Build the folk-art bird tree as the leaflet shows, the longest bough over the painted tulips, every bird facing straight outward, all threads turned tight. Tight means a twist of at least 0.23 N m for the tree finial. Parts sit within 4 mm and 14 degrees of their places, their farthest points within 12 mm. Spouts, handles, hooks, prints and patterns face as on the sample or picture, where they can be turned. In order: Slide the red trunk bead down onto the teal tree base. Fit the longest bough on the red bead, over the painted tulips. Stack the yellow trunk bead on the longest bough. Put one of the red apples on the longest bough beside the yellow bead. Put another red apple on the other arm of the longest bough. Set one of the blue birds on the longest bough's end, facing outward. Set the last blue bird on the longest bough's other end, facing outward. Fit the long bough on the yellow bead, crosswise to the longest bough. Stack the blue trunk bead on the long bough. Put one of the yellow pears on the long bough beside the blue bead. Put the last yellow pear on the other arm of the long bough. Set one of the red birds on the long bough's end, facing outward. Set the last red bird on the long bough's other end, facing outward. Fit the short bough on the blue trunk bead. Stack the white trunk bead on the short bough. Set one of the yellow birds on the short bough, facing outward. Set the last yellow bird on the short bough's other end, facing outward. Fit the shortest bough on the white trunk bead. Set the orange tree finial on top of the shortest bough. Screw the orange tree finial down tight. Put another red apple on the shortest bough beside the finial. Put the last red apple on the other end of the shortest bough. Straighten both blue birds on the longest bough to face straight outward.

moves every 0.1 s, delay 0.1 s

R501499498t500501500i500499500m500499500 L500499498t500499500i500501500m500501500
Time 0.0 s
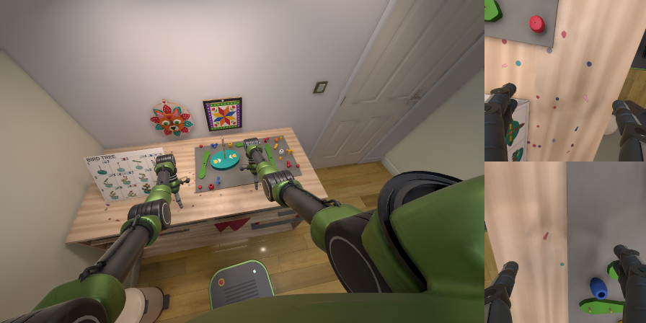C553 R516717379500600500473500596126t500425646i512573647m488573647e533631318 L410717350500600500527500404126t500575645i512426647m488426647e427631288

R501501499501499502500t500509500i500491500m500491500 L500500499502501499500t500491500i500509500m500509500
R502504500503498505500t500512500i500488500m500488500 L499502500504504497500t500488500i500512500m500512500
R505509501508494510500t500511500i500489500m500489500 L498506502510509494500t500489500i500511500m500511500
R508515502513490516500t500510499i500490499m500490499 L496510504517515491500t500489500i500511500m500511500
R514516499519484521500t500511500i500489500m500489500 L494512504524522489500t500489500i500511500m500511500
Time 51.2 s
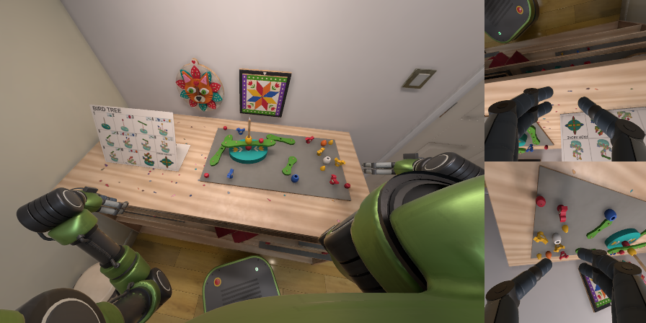C553 R625627337467576556406479473035t500473646i512525647m488526647e583650275 L386641304514594531409500541035t500526646i512475646m488475646e431656240

hold
hold
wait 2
B500500494
B500500485
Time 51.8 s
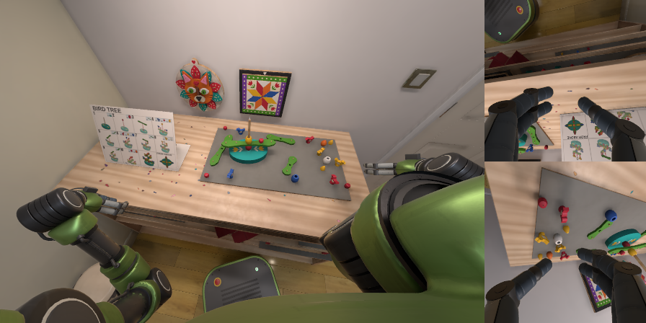C553 R625627337467576556406480473035t500473646i512525647m488526647e583650274 L386641304514594532409500541035t500526646i512475646m488475646e431656240

B500500472
B500500462
B500500451
B500500442
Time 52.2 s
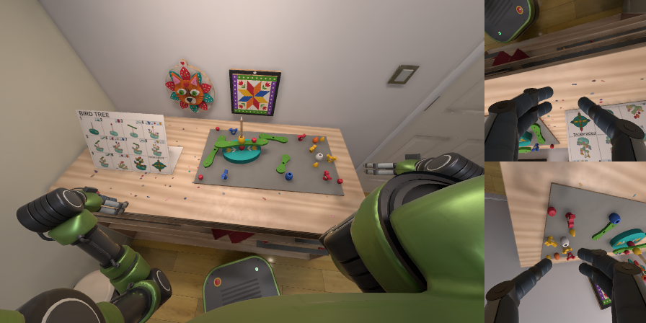C553 R625627337468576556406480473035t500473646i512525647m488526647e583650274 L386641304514594532409500541035t500526646i512475646m488475646e431656240

B500500434
B500500427
B500500422
B500500419
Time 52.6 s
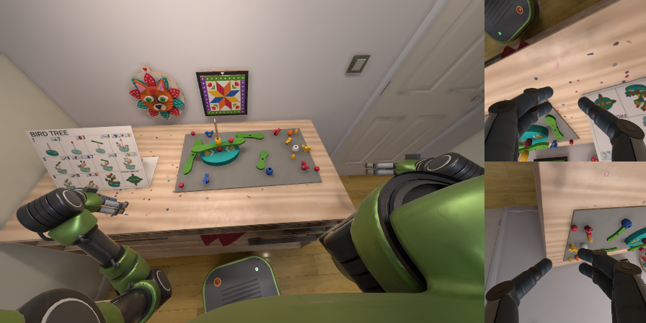C553 R625627337468576556406480473035t500473646i512525647m488526647e585650272 L386641304514594531409500541035t500526646i512475646m488475646e431656242

B500500417
B500500417
B500500418
B500500422
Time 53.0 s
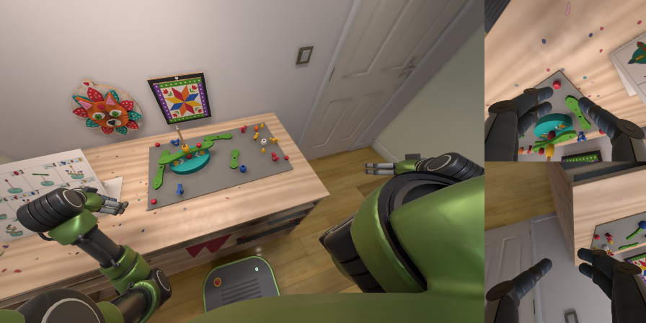C553 R625627337467576556406480473035t500473646i512525647m488526647e583650274 L386641304514594531409500541035t500526646i512475646m488475646e431656240

B500500427
B500500434
B500500442
B500500451
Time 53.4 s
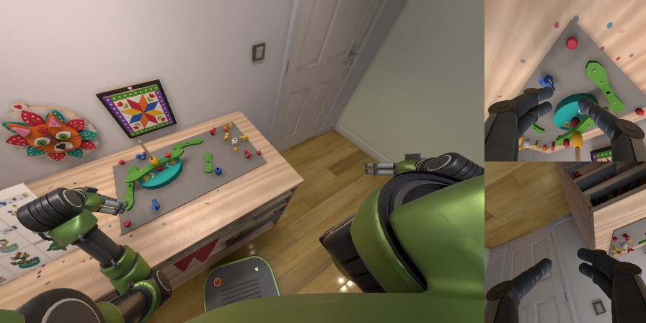C553 R625627337467576556406480473035t500473646i512525647m488526647e584650273 L386641304514594531409500541035t500526646i512475646m488475646e431656241

B500500461
B500500472
B500500483
hold
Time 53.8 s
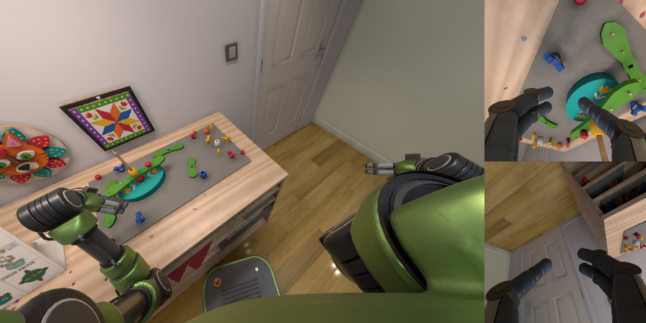C553 R625627337467576556406480473035t500473646i512525647m488526647e583650274 L386641304514594531409500541035t500526646i512475646m488475646e430656240

hold
hold
hold
hold
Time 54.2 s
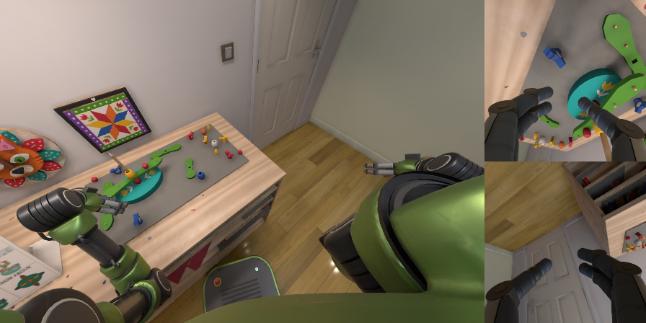C553 R625627337467576556406480473035t500473646i512525647m488526647e583650274 L386641304514594531409500541035t500526646i512475646m488475646e431656240

L494500502
L487500507
L474500516
L461499524499499500500
